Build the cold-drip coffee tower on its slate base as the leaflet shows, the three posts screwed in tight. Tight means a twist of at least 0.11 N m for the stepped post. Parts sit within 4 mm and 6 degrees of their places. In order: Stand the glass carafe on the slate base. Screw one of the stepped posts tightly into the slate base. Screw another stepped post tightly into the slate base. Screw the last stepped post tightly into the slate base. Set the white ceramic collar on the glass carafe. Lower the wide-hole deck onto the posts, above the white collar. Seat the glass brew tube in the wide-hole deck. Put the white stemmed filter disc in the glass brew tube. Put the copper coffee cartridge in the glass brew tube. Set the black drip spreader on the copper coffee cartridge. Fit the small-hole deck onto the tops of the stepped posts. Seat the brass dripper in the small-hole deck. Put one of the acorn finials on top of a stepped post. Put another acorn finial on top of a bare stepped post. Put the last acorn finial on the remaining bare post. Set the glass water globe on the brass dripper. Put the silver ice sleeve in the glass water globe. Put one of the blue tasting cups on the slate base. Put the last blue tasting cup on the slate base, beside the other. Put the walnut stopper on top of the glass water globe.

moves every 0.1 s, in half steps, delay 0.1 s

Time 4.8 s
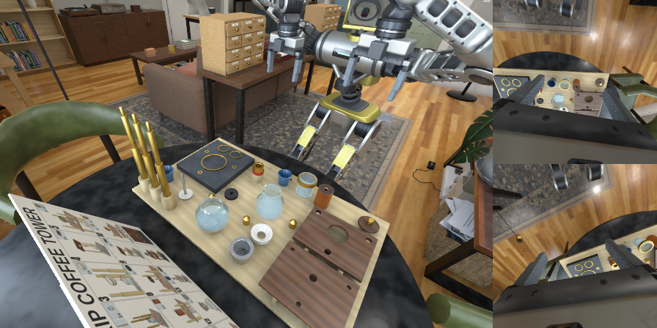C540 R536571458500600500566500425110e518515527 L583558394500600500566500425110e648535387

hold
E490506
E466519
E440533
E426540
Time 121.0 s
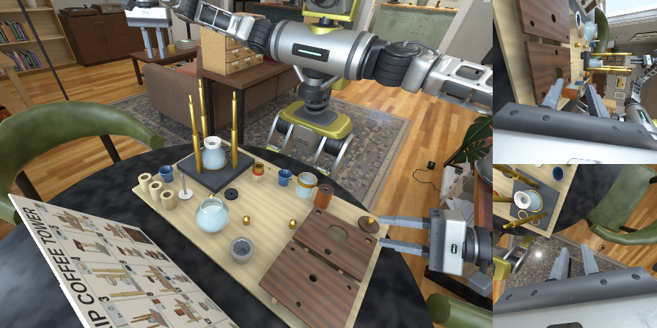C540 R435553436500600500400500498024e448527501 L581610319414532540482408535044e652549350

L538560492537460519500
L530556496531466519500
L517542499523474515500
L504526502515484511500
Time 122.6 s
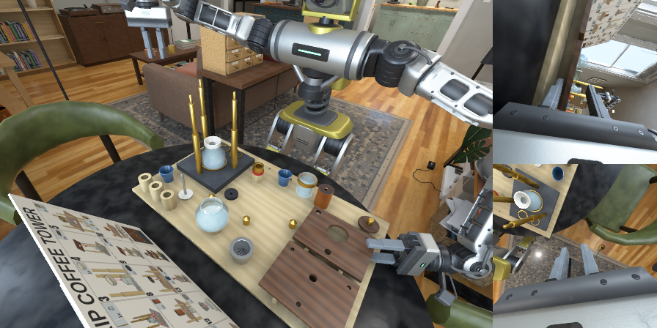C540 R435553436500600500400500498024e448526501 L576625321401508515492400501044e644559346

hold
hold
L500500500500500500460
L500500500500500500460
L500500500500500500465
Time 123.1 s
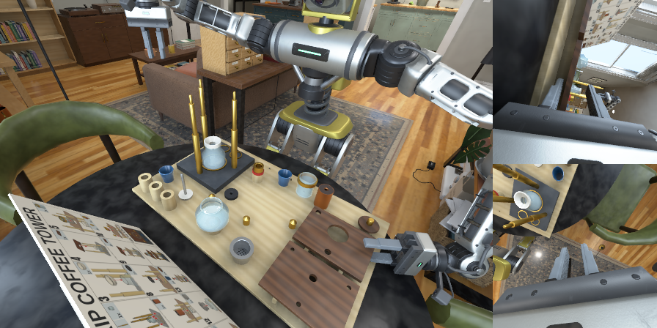C540 R435553436500600500400500498024e448526501 L575625321401508515492400501020e644559346

hold
hold
hold
L500488500500500503500
L500468500501500507500
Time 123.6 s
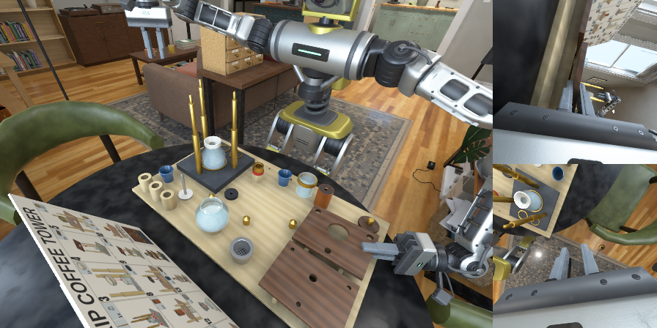C540 R435553436500600500400500498024e448526501 L575625321401508515492400501009e645558347

L500450500502500509500
L502440499503502510500
L497442503502502512500
L486450509501504507500
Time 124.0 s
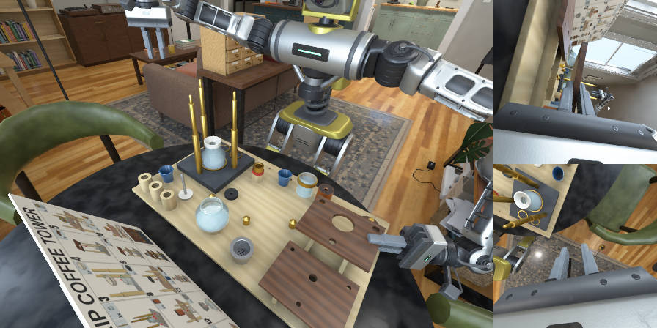C540 R435553436500600500400500498024e448526501 L575613321401501515499400500009e649554349

L466450518500510503500
L440438531501516502500
L418428542501518502500
L406422546501518502500
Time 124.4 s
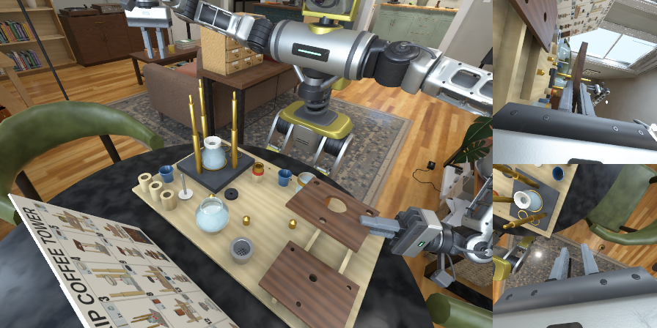C540 R435553436500600500400500498024e448526501 L563601327403500525500400500009e652550351

L402418544501514502500
L401418543501510502500
L401418543498508501500
L399418541e471488474
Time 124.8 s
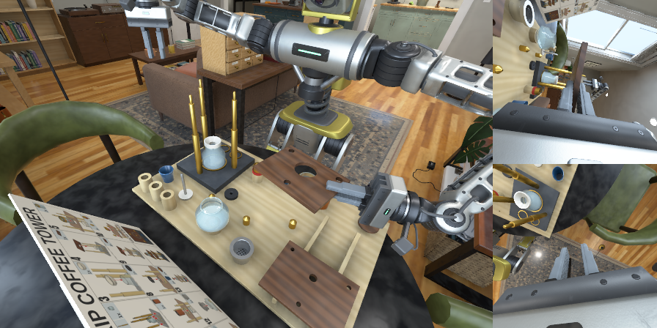C540 R435553436500600500400500498024e448526501 L542583336406500533500400500009e649549348

L399416541501498502500
L399418544
L400422549501494502500
L401424553501492502500
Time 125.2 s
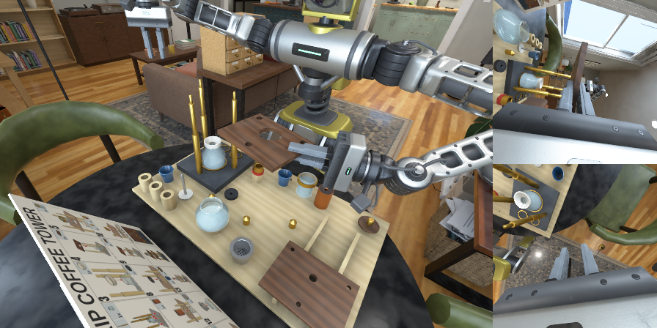C540 R435553436500600500400500498024e448526501 L520566346405500531501400500009e641547342

L406432562500490500500
L411440571500490500500
L420454582501490502500
L432468590503490500500
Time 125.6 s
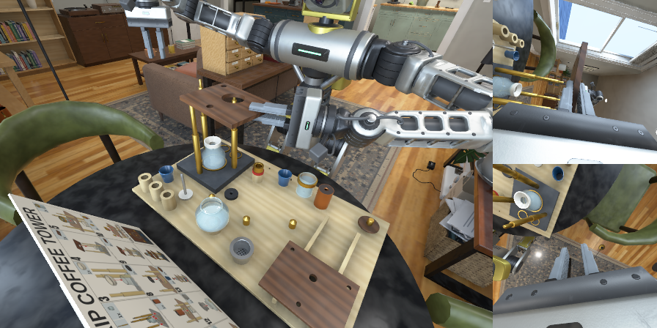C540 R435553436500600500400500498024e448526501 L501553361403500524500400501009e626552336

L442484600503490500500
L450496609501490502500
L460510606501492502500
L473524590501494502500
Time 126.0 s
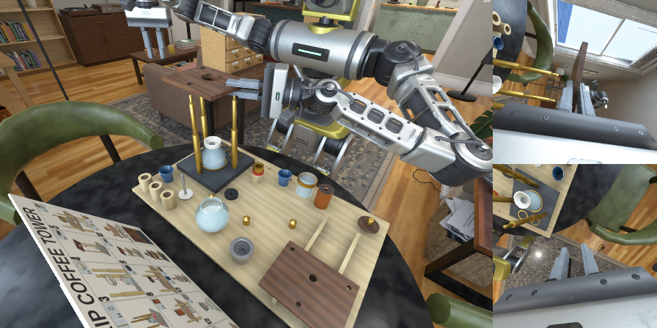C540 R435553436500600500400500498024e448526501 L490552383401500517500400500009e604574338

L484534562501496502500
L492538535
L499530514
hold
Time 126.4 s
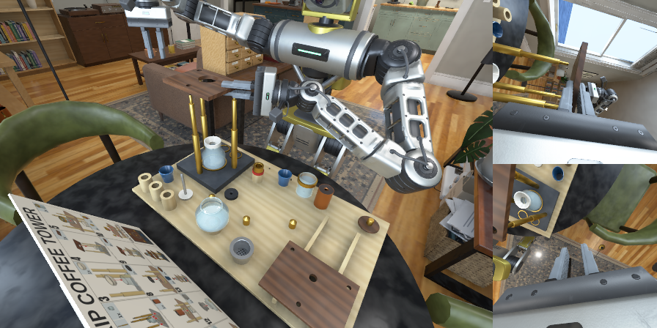C540 R435553436500600500400500498024e448526501 L488559392401499515500400500009e598585344

L500502500
hold
hold
L499502498
L499506498500498500500
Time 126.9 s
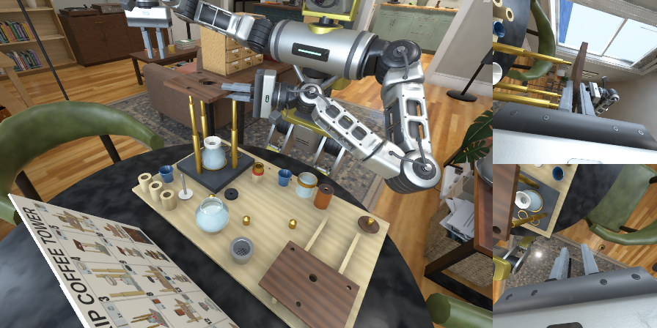C540 R435553436500600500400500498024e448526501 L488559392401500515500400500009e598585344

L499512498
L500514500
L500520500
L500526500
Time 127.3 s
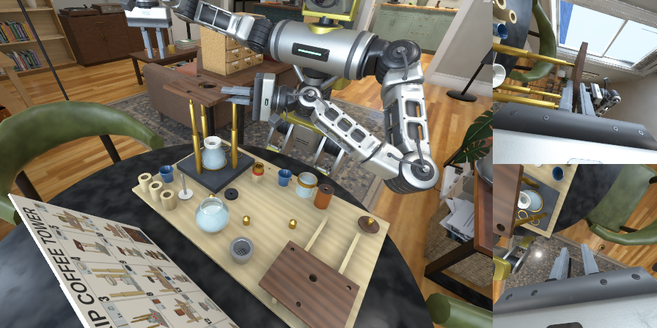C540 R435553436500600500400500498024e448526501 L488563391401500514500400500009e599587346

L500526500
L500524500
L500520500
L500516500
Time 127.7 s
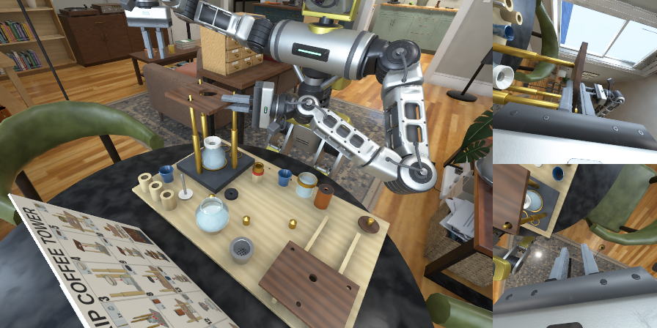C540 R435553436500600500400500498024e448526501 L488568391401499515501400499009e601590348

L500512500
hold
hold
hold
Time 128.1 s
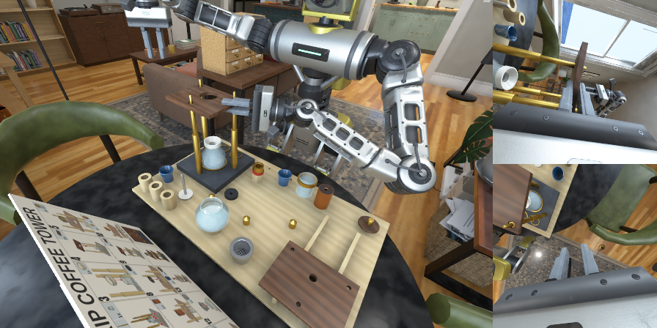C540 R435553436500600500400500498024e448526501 L488569392401500515500400500009e602591348

L500510500
L500522500498500501500
L500534500
L500544500
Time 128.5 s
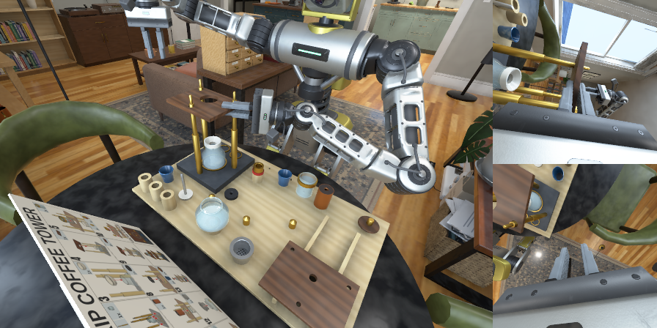C540 R435553436500600500400500498024e448526501 L488574392401500515500400501009e604593350

L500552500
L500556500
L500554500
L500548500
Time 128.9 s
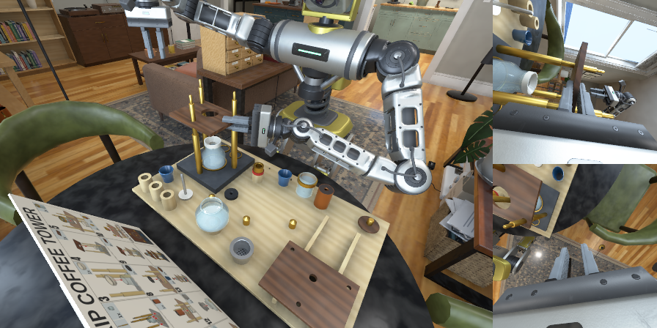C540 R435553436500600500400500498024e448526501 L488585392401500515500400501009e608598356

L500538500
L500528500
L500514500
hold
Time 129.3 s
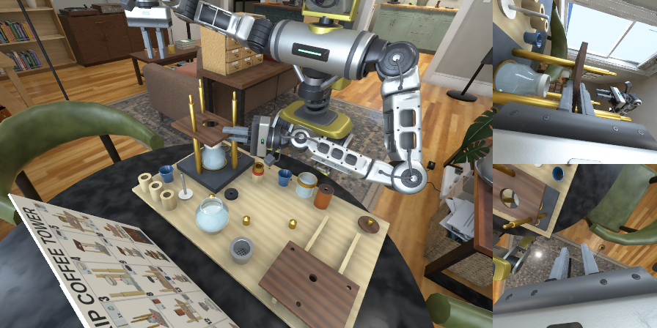C540 R435553436500600500400500498024e448526501 L488591392401499515501400500009e610601360

hold
L500504500499500498514
hold
L502502499500500500500
hold
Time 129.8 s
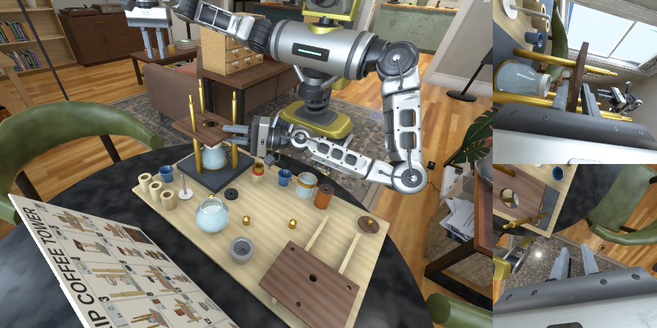C540 R435553436500600500400500498024e448526501 L488592392401500515500400501023e610601360

L504500489
L507500471
L510498453
L514500445
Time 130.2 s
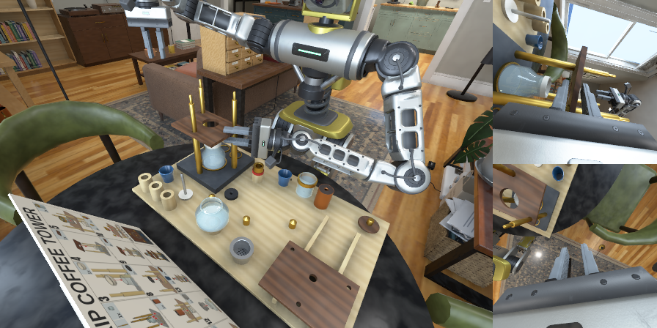C540 R435553436500600500400500498024e448526501 L489591387401500515500400500023e613598357

L521502441492506499500
L531506441479514499500
L550512444459528497500
L570514453442542496500
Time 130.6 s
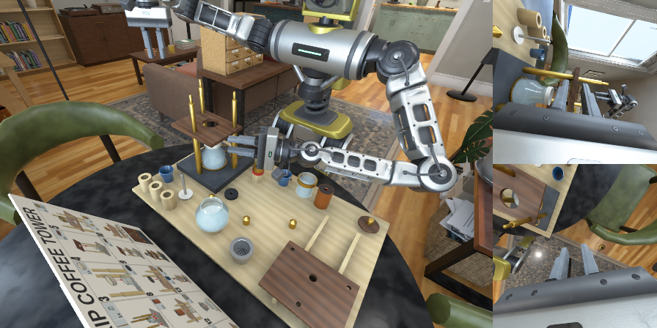C540 R435553436500600500400500498024e448526501 L495592375403502522500401511023e620584346

L589510463431554495540e544360443
L599508478426560491540e542376466
L604506494426566489540
L609502506427570487518
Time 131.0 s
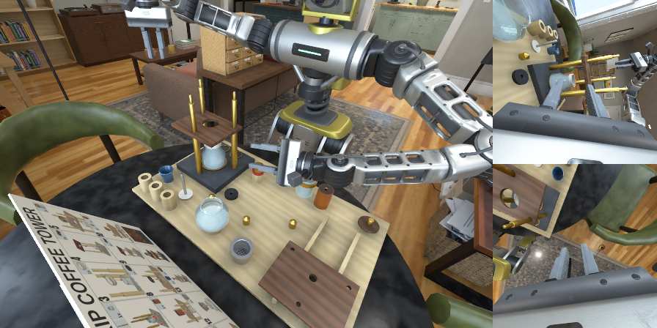C540 R435553436500600500400500498024e448527501 L514594368418526551510418557066e629558338

L608504515427574487500
L601508518427576490500
L591518519427580493500
L579526518429584496500
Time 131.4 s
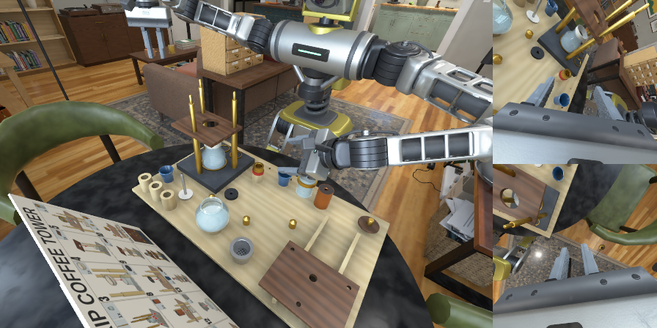C540 R435553436500600500400500498024e448526501 L536595371453562562543454578075e632548338

L567536515432588499500
L554546512433592503500e458484483
L542554510438592507500e450488484
Re500500500 L531558506445588506500e448496484
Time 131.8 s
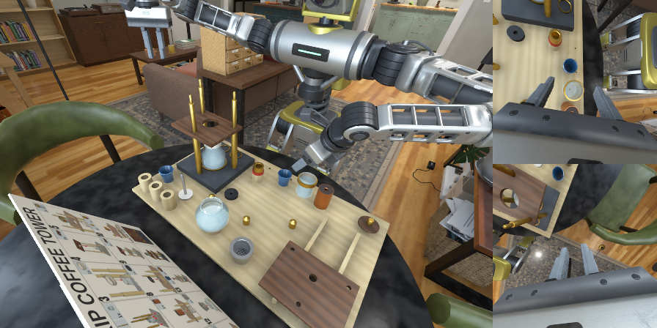C540 R435553436500600500400500498024e448527501 L549603374487590542587489549075e625545335

L519554505457572504500
L511546504471550503500
L504530502484530503500
L501514502
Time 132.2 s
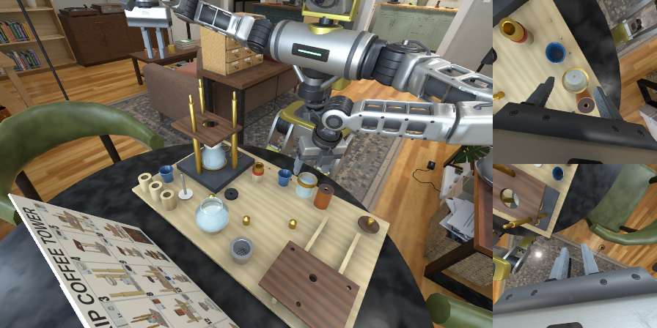C540 R435553436500600500400500498024e448527501 L553614375499598518600500506075e617546333

hold
hold
hold
L500514500
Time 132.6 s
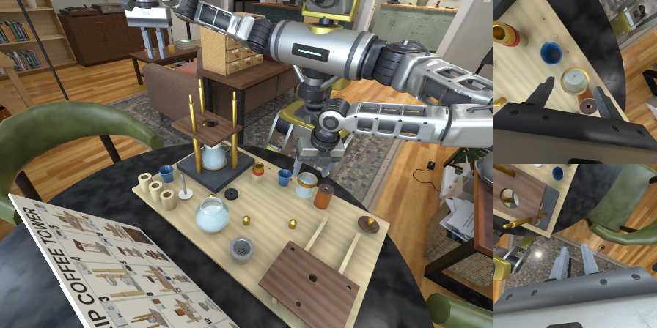C540 R435553436500600500400500498024e448527501 L553615375499598517600501503075e617546333

L501528502500500497500
L501534504
L501528504
L501516502
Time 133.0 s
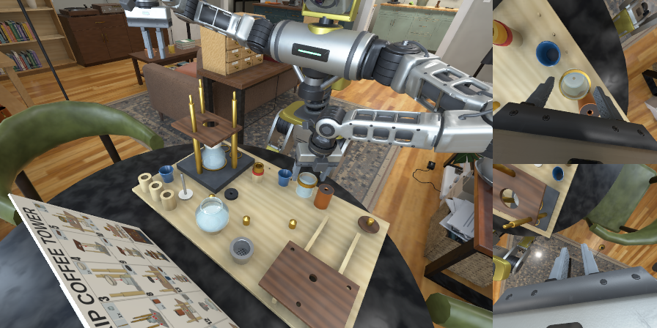C540 R435553436500600500400500498024e448527501 L553621375500598517600500503075e615549333

L500506500
hold
hold
L500498500500500500478
hold
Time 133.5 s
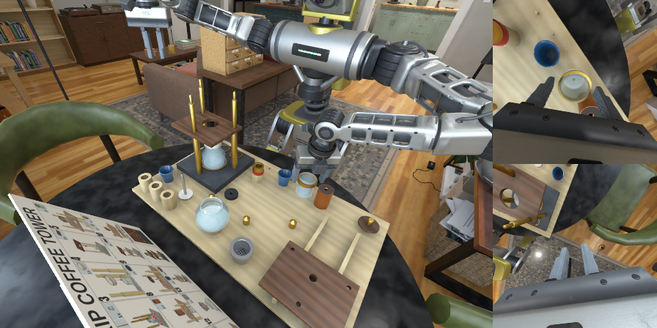C540 R435553436500600500400500498024e448527501 L553622375500598517600500503074e615550333

L500500500
hold
L500496500
L500478500500500500490
L497458500500498500500
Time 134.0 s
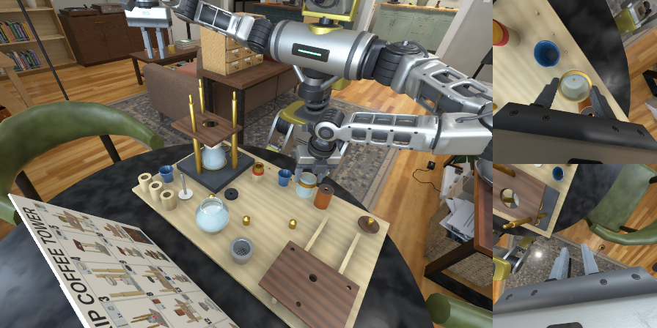C540 R435553436500600500400500498024e448527501 L553621375500598517600499503059e615549333

L489440499500492500500
L476428496500484500500e489462496
Re500500500 L452420495500468500500e471456496
L427418493500448500500
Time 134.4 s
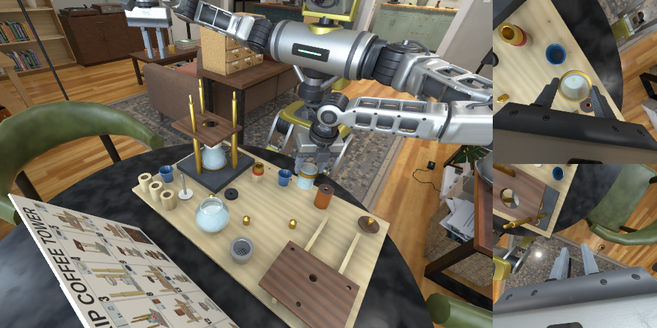C540 R435553436500600500400500498024e448526501 L550608375498599517599500512059e613542332

L403418492500430500500
L389418491500418500500
L384418494498412501500
L385418496498410501500e410440520
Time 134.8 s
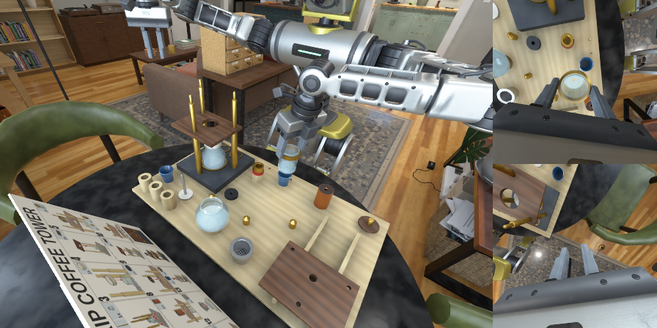C540 R435553436500600500400500498024e448527501 L529590373490599514579499561059e595533333

L386416500500410503500e410434530
L387416508500410503500
L390422523498412501500
L394430538498416501500
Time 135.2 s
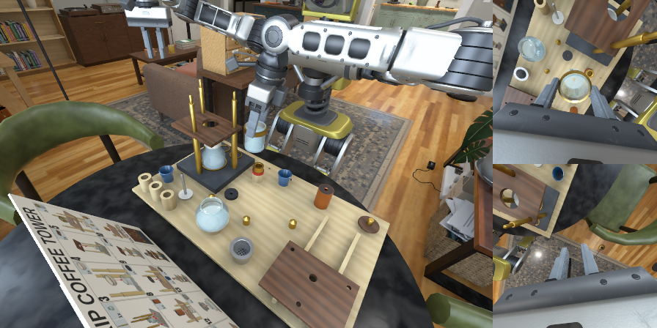C540 R435553436500600500400500498024e448526501 L504572374484599504525500597059e575519341

L405450558498428501500
L421470570501444502500
L438494579500458503500
L451512582498470501500
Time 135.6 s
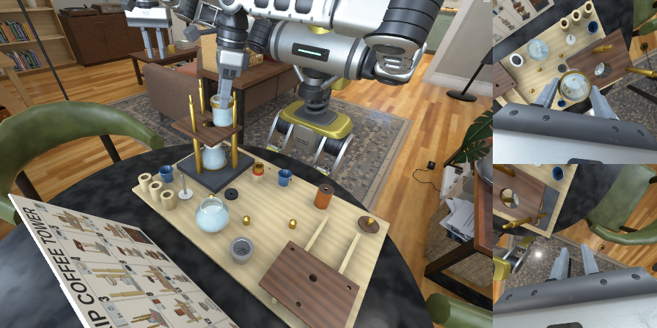C540 R435553436500600500400500498024e448526501 L485563387484599496477500597059e556512357

L464530576500480500500
L472542564501488502500
L485546538501494502500
L496542517
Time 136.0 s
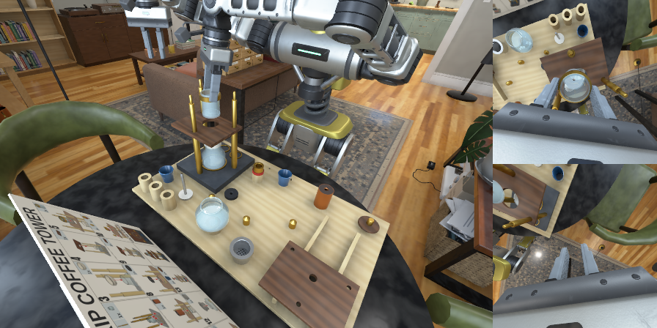C540 R435553436500600500400500498024e448526501 L478570402484599493464500593059e547514367

L501524504500500500500
hold
L500500500
hold
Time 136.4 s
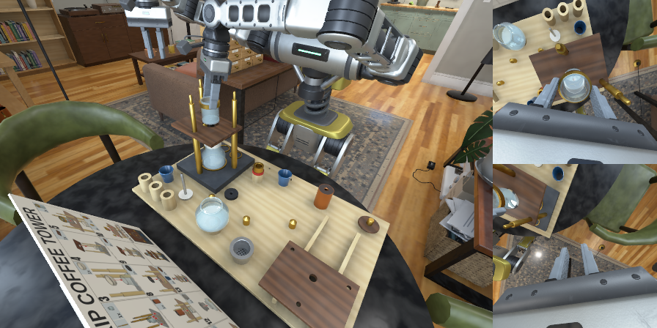C540 R435553436500600500400500498024e448526501 L478574403484598493463500593059e546515366

hold
L500502500
L500506500
L500510500
L500512500
L500512500
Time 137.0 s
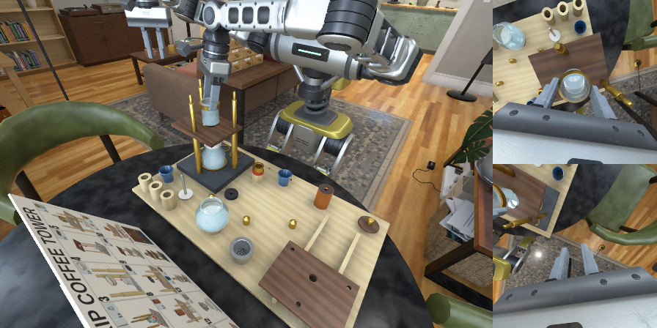C540 R435553436500600500400500498024e448526501 L478576403484598493463500593059e546516366

L500512500
L500508500
hold
hold
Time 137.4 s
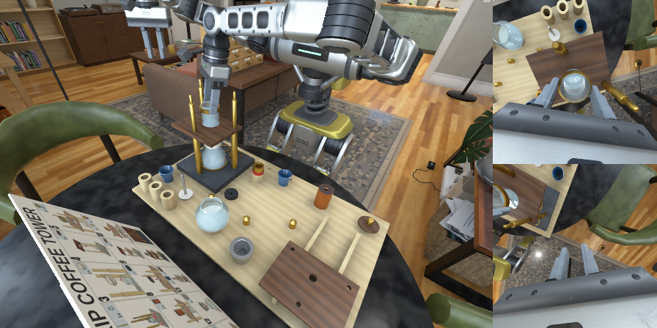C540 R435553436500600500400500498024e448526501 L478578403484598493463500593059e545517366

L500510500501500502500
L500524500
L502536499
L500542500e496512501
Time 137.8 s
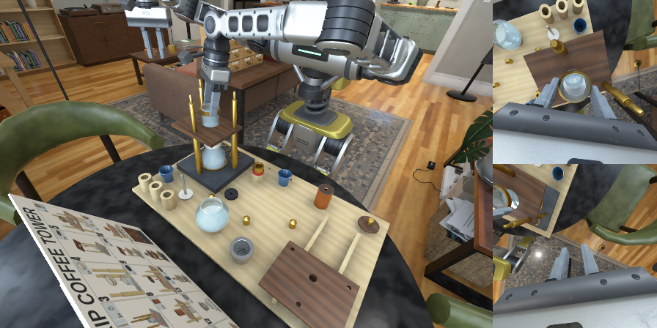C540 R435553436500600500400500498024e448526501 L478582403483598494463500593059e545519365

L500538500
L500528500
L500514500
hold
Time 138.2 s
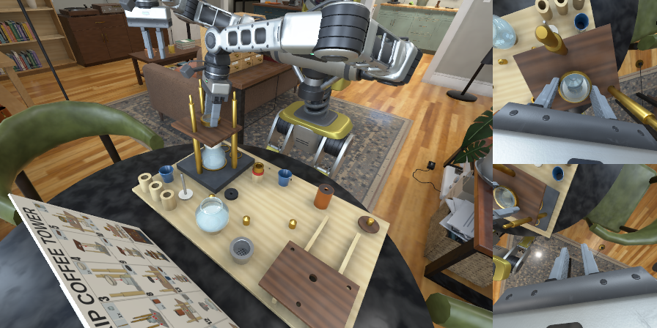C540 R435553436500600500400500498024e448527501 L478589403483598494463500593059e544521365

hold
L500502500500500500515
L500502500500500500511
hold
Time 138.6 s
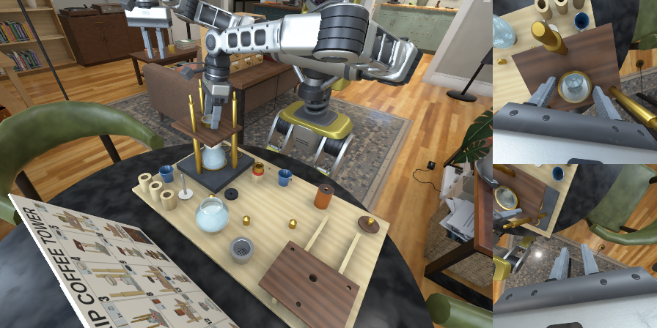C540 R435553436500600500400500498024e448527501 L478589403484598494463500593072e544521365

hold
L501490502
L501472502
L505454496502496499500
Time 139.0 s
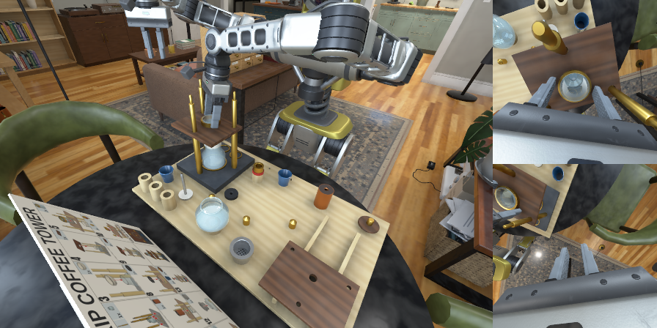C540 R435553436500600500400500498024e448527501 L478587403483598494463500593070e545520365

L508446488503492497500
R504508489 L519446466505484493500
R508522472500498500500 L533450436509470485500
R515540446497494500500 L548462411511464478500
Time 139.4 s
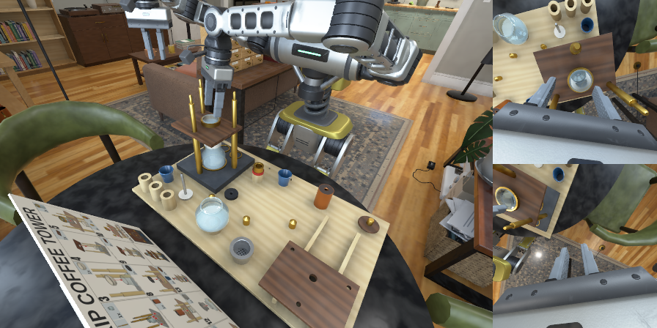C540 R436555433500600500400500498024e448527499 L482575396490599496451499587070e550515362

R522558420492486499500 L564476398512468477500
R525568399483470498500e487500453 L579490398511480478500
R527568385476452496500 L591498407509494482500
R526564377472432494497 L601504415504510486500
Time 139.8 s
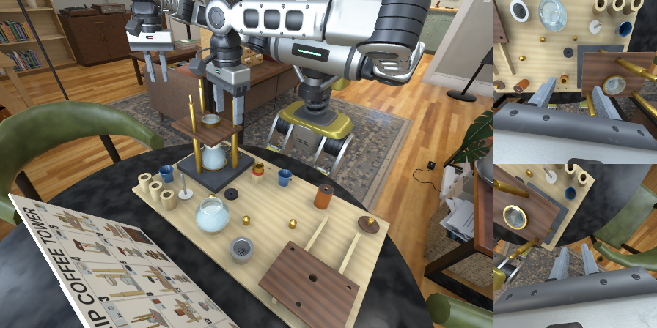C540 R441568413503599490403500477024e445527489 L498572375505600503438500579070e563515349

R524562374470416491500 L607510422504522489500
R523560377474410490500 L611512427502532493500
R526564383481408492500 L613514433502538496500
R530570392490412498500 L614514434500544500500
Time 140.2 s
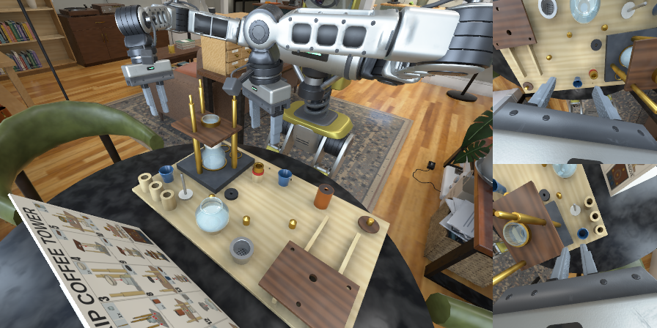C540 R446582387520596480436498424021e443533470 L522574359510599504456501590070e585519338

R538580404498418501500e524530372 L612516434499548506500e624520478
R546586423505434509500 L603516436499548508500
R548588445507452515500 L591512441499542511500
R539576468507472515500 L573508450499532511500
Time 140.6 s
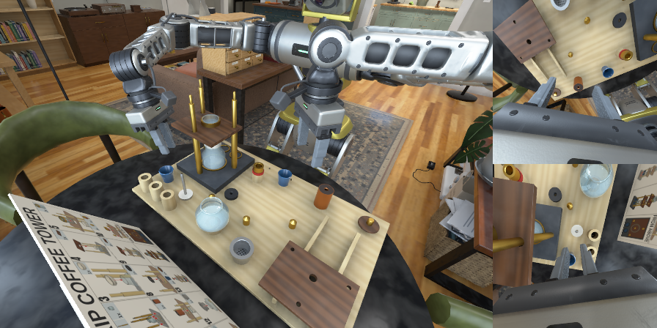C540 R455600371522597494479499402021e449540446 L544577346504600501488500599070e612525335

R524558485503488510500 L549504462499518508500
R510536497502496506500 L528502477500508503500
R504518499
R500504500
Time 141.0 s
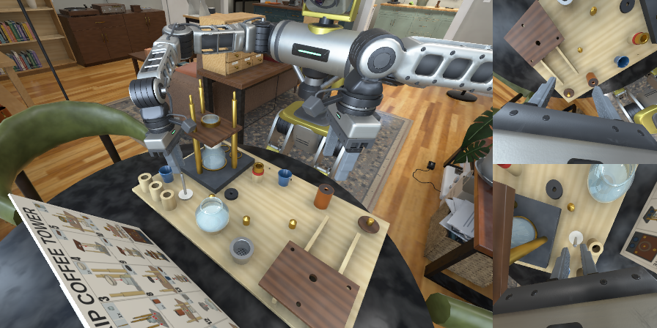C540 R459609369517598498485500401021e451543441 L551578340500600500497500600070e622528336

L500500500500500500500
hold
hold
R502520499
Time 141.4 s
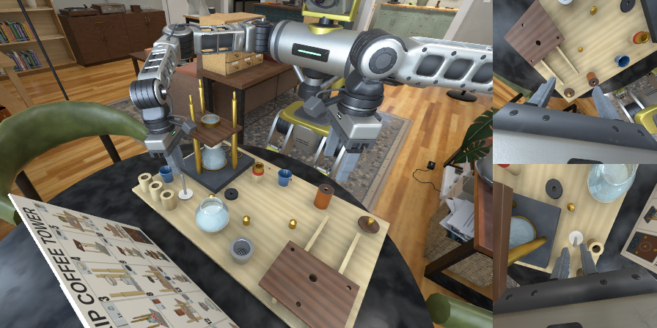C540 R459608369517598498485500401021e451543442 L551578340500600500497500600070e623528336

R503542500
R504550499
R504540499
R503522500
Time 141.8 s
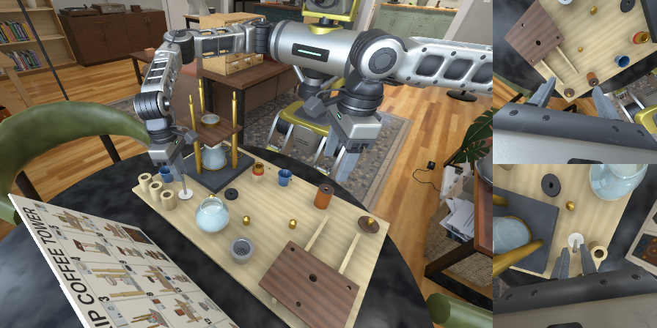C540 R460617369517598498485500401021e452547441 L551578340500600500497500600070e622528336

R500508500
hold
hold
R500500500500500500479
hold
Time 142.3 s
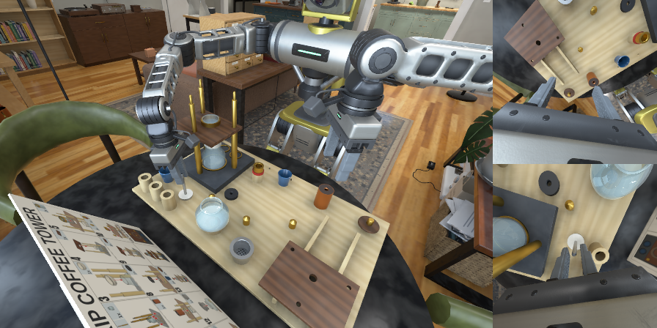C540 R460618369517598497485500401021e452548440 L551578340500600500497500600070e622528336

hold
hold
R500496500
R500478500
R502456499
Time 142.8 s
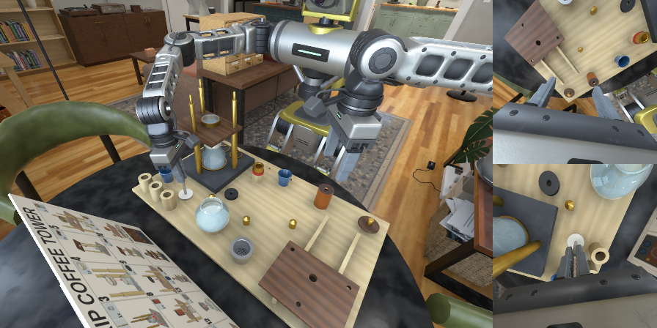C540 R460618369517598498485500401006e452547441 L551578340500600500497500600070e622528336

R502440499
R500430500
R502418499500502500500
R505406496500506500500
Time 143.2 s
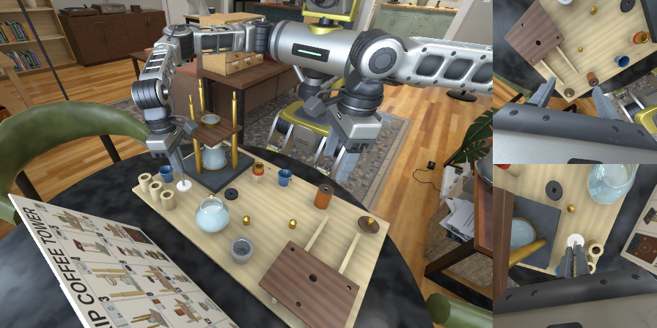C540 R460604369517599497485500401006e451540442 L551578340500600500497500600070e622528336

R511394491500510500500e507444496
R520386486500512500500
R535384492500514500500
R549388503500510500500
